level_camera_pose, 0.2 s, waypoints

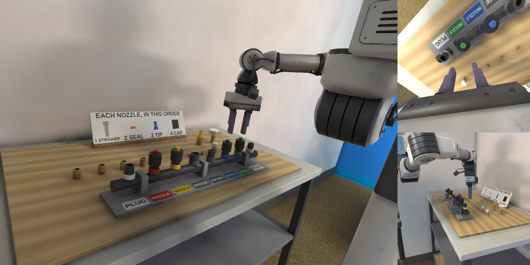R 156 187 744, 0 100 0, -95 0 -32, 38. Base. Camera 312, 4 28 96, 99 -14 0
R539547436500600500405500468038 B500500500

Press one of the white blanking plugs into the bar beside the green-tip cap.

R537553449500600500410500455031
